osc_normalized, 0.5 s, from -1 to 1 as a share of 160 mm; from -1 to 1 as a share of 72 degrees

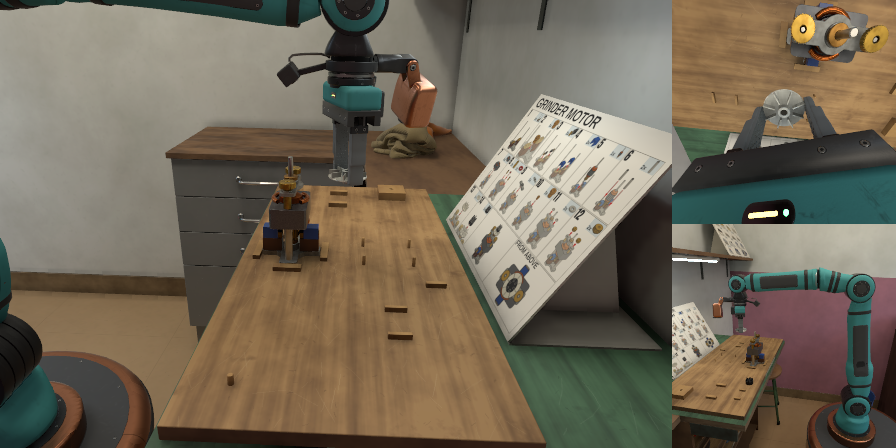R 665 154 177, 0 0 -100, -54 84 0, 54. Camera 807 -484 357, -22 90 -38, 97 25 2

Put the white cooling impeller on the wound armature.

[-0.466, 0.135, 0.238, -0.002, 0.001, -0.204, 0.23]
